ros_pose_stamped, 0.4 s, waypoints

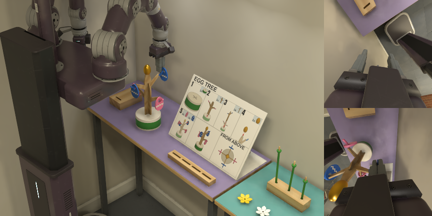R 522 -11 1028, 0 0 -100, 100 -6 0, 6. L 275 242 1090, 1 0 -100, -76 -66 -1, 61. Base. Camera -990 -1382 2130, 62 56 -54, 67 -74 0
right_pose: {position: {x: 0.5216, y: -0.0109, z: 1.0276}, orientation: {x: -0.729, y: -0.685, z: 0.000, w: 0.002}}
right_gripper: {position: 0.0056}
left_pose: {position: {x: 0.2749, y: 0.2421, z: 1.0904}, orientation: {x: -0.910, y: 0.415, z: -0.002, w: 0.003}}
left_gripper: {position: 0.0611}
base: {forward: 0.0000, left: 0.0000, turn_left: 0.000}

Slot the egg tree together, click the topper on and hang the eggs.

right_pose: {position: {x: 0.5019, y: -0.0093, z: 1.0173}, orientation: {x: -0.729, y: -0.684, z: 0.000, w: 0.003}}
right_gripper: {position: 0.0000}
left_pose: {position: {x: 0.2749, y: 0.2420, z: 1.0905}, orientation: {x: -0.910, y: 0.415, z: -0.002, w: 0.003}}
base: {forward: 0.0001, left: -0.0001, turn_left: 0.000}
